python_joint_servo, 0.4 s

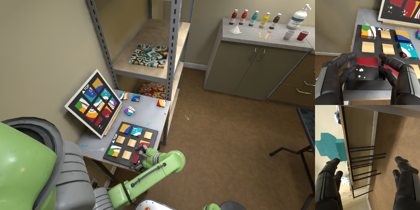R joints 0 -32 45 22 119 129 124, -14 -262 740, -90 -26 -36, 35 10 -93, 126, tips 18 -74 147, 18 74 147, -18 74 147, -18 -74 147. L joints -37 -38 54 71 76 150 -25, 310 216 898, 2 75 -66, 99 7 12, 52, tips 18 34 146, 18 -34 147, -18 -34 147, -18 34 147. Torso joints 814. Base. Head 20 51. Camera 102 26 1655, 59 22 -78, 35 -94 0
right.servo_j([0.000, -0.555, 0.782, 0.388, 2.068, 2.251, 2.167])
right.gripper.move(0.126)
right.move_thumb(0.018, -0.074, 0.147)
right.move_index(0.018, 0.074, 0.147)
right.move_middle(-0.018, 0.074, 0.147)
right.move_ring(-0.018, -0.074, 0.147)
left.servo_j([-0.649, -0.669, 0.950, 1.237, 1.332, 2.617, -0.442])
left.gripper.move(0.052)
left.move_thumb(0.018, 0.034, 0.146)
left.move_index(0.018, -0.034, 0.147)
left.move_middle(-0.018, -0.034, 0.147)
left.move_ring(-0.018, 0.034, 0.147)
torso.move(0.814)
base.move(0.000, 0.000, 0.000)
head.move(0.356, 0.892)

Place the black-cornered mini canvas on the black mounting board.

right.servo_j([-0.001, -0.554, 0.781, 0.387, 2.069, 2.251, 2.168])
left.servo_j([-0.660, -0.672, 0.928, 1.263, 1.340, 2.599, -0.403])
left.gripper.move(0.051)
left.move_index(0.018, -0.034, 0.146)
left.move_middle(-0.018, -0.030, 0.146)
left.move_ring(-0.018, 0.029, 0.146)
head.move(0.353, 0.892)
